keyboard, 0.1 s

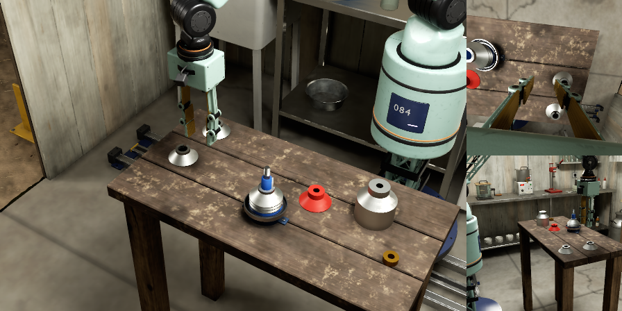R -92 987 1293, 1 100 -1, -83 2 56, 59. Camera 1124, 0 64 77, 100 0 0

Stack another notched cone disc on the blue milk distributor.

> a15 f13 w15 q3
